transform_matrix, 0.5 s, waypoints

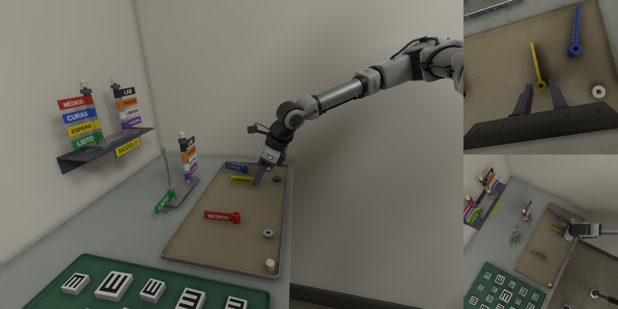R 715 9 32, 34 24 -91, 58 -82 0, 32. Camera 256 467 381, 73 -57 -38, -63 -78 -5
matrix: 0.740 0.579 0.342 0.715 0.524 -0.816 0.245 0.009 0.421 -0.002 -0.907 0.032; gripper: 0.032

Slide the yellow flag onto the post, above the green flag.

matrix: 0.743 0.579 0.336 0.715 0.523 -0.816 0.248 0.009 0.418 -0.008 -0.909 0.032; gripper: 0.000
